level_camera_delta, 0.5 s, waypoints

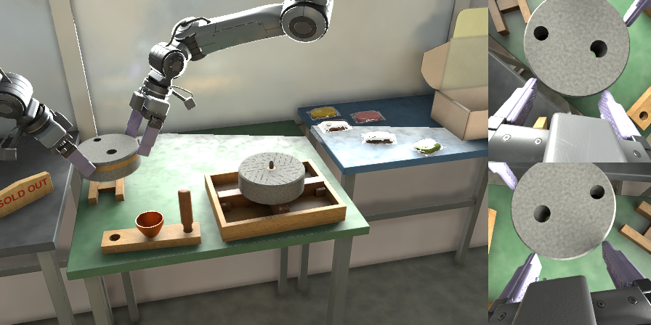R -268 514 983, -41 88 -23, -48 1 88, 94. L -388 515 898, 34 89 31, 68 0 -73, 94. Base. Camera 1346, -1 51 86, 100 2 0

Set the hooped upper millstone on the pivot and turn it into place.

R554424466497524508500 L580421511505526492499 B500500500
